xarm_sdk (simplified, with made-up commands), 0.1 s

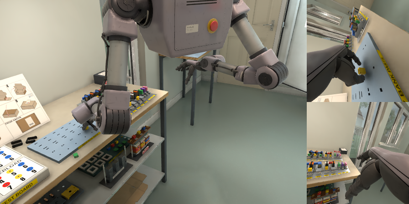R 316 -239 211, 45 38 -81, 89 -17 42, 96, tips 15 -12 123, 26 105 124, 5 106 125, -16 106 122, -40 102 103. L 377 326 36, 51 25 -82, -63 76 -15, 16, tips 15 -23 124, 22 -69 126, 5 -39 89, -11 -40 66, -27 -38 60. Base. Camera -683 526 655, 78 -44 -44, -51 -86 -3
right.set_servo_cartesian([316.1, -239.3, 211.0, 152.8, -24.7, 91.5])
right.set_gripper_position(850)
right.move_thumb(15.0, -12.1, 123.1)
right.move_index(25.9, 105.5, 124.4)
right.move_middle(5.0, 106.4, 125.3)
right.move_ring(-16.1, 106.2, 121.7)
right.move_little(-39.7, 102.0, 103.2)
left.set_servo_cartesian([376.6, 325.7, 36.5, -169.4, 33.3, -134.8])
left.set_gripper_position(141)
left.move_thumb(15.1, -23.3, 124.2)
left.move_index(22.5, -69.4, 125.7)
left.move_middle(5.0, -39.1, 89.2)
left.move_ring(-11.3, -40.4, 65.9)
left.move_little(-27.1, -37.9, 59.5)
base.move(0.0, 0.0, 0.0)

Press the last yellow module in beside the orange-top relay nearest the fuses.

right.move_index(25.9, 105.4, 124.4)
right.move_ring(-16.1, 106.2, 121.8)
left.set_gripper_position(119)
left.move_thumb(15.7, -26.9, 124.3)
left.move_index(22.1, -65.9, 125.2)
left.move_middle(5.0, -38.8, 96.0)
left.move_ring(-11.5, -40.4, 66.0)
left.move_little(-27.4, -37.8, 59.6)
